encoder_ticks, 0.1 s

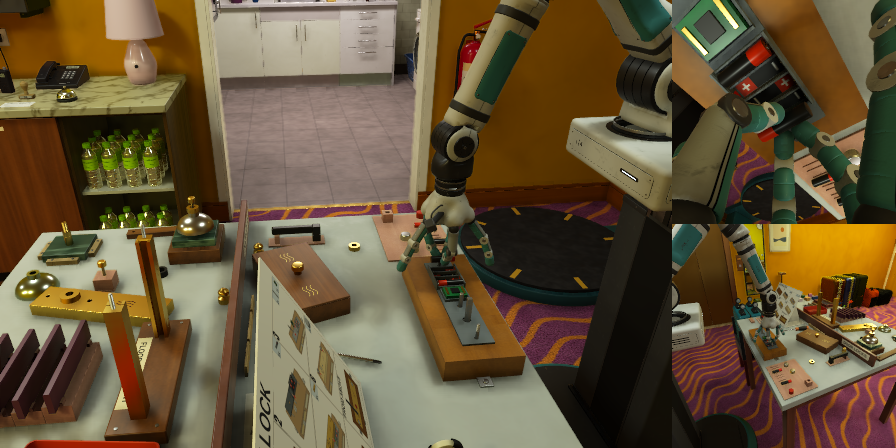R joints -9 34 121 0 24 100, 489 71 81, 0 0 -100, 0 -100 0, 13, tips 0 -13 145, 94 -31 143, 9 12 146, -9 12 146, -89 -29 145. Torso joints 775. Base. Camera 810 996 662, -9 -88 -47, -99 11 -1
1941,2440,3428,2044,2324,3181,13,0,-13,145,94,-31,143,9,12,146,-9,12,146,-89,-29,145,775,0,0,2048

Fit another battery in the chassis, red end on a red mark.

1941,2442,3428,2043,2322,3179,0,0,-6,142,94,-31,143,5,7,143,-5,7,142,-89,-29,145,775,0,0,2048
